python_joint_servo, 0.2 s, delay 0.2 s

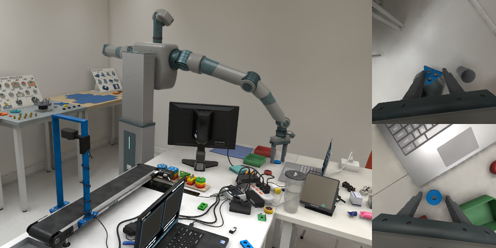R joints 58 74 -117 52 -52 41 -102, 364 -807 15, 0 0 -100, -91 43 0, 77. L joints 106 83 -119 128 -96 78 -69, 409 450 280, 0 -1 -100, 91 -41 0, 57. Torso joints 831. Base. Camera -1451 -1500 732, 75 61 -26, 64 -77 5
right.servo_j([1.012, 1.286, -2.044, 0.904, -0.912, 0.716, -1.780])
right.gripper.move(0.077)
left.servo_j([1.849, 1.451, -2.084, 2.228, -1.683, 1.358, -1.212])
left.gripper.move(0.057)
torso.move(0.831)
base.move(0.000, 0.000, 0.000)

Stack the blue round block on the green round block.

right.servo_j([1.002, 1.279, -2.040, 0.892, -0.901, 0.719, -1.789])
right.gripper.move(0.037)
left.gripper.move(0.047)
